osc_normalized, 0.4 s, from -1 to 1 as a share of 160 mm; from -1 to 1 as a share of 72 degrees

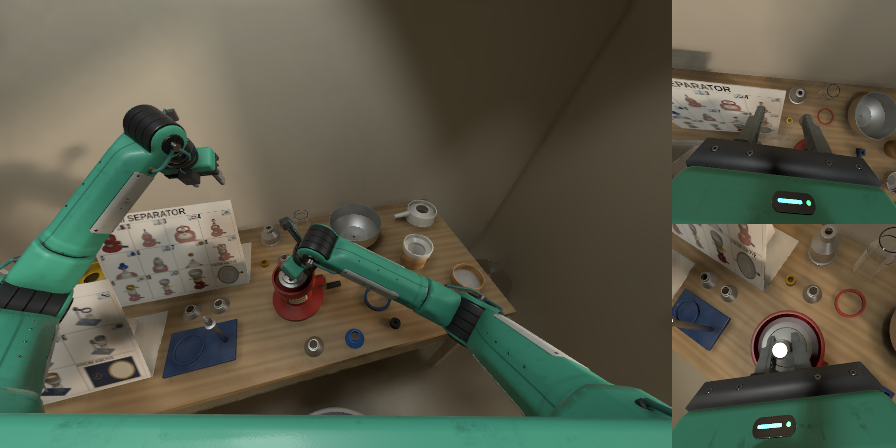R 529 135 178, 29 44 -85, 83 -55 0, 21. L 653 340 389, 50 7 -86, 15 -99 1, 56. Base. Camera 136 2 762, 70 0 -72, 1 -100 0

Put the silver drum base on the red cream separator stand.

[-0.006, 0.006, 0.006, -0.003, 0.004, 0.153, 0.81, 0.000, 0.000, 0.000, 0.000, 0.000, 0.000, -0.01, 0.000, 0.000, 0.000]
